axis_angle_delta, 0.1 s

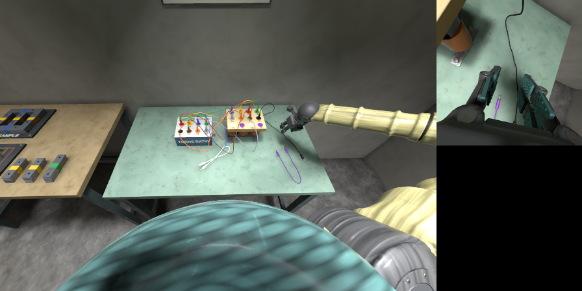R 626 -580 131, 41 -13 -90, -13 -99 9, 44. Base. Head -16 53. Camera 122 -21 810, 58 -17 -80, -28 -96 0

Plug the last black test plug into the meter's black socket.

position: -4.4 -2.8 -3.1; rotation: 0.30 0.95 0.11 13.7
base: 0.0 0.0 0.0
head: 0.1 0.0
